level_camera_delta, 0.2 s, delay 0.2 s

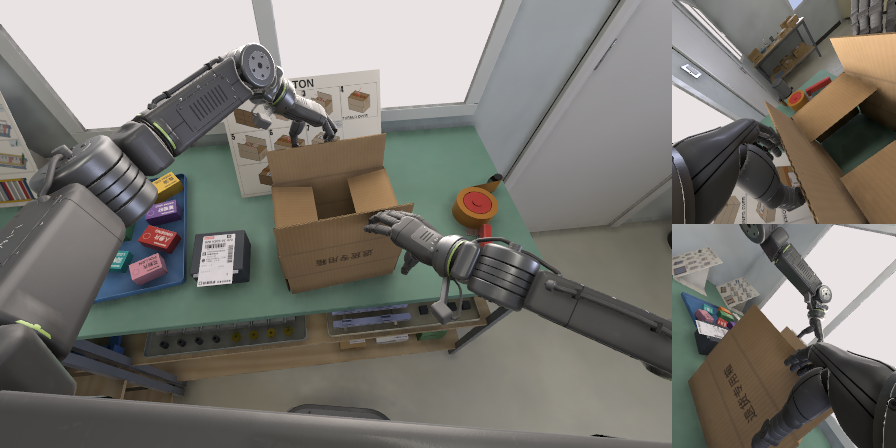R 90 501 280, -30 91 30, -63 -42 65, 81, tips 12 -11 103, 18 89 104, 3 89 105, -10 89 102, -23 88 86. L -49 480 518, 0 100 0, -97 0 -22, 50, tips 13 -8 104, 18 -71 105, 4 -70 105, -10 -71 103, -23 -73 92. Base. Head 4 56. Camera 1568, 0 83 55, 100 0 0

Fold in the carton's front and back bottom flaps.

R489513550486500487500t500500500i500501500m500500500r499502500 L512518441500500500501t500500500i500500500m500500500r500500500l500500500 B500500500
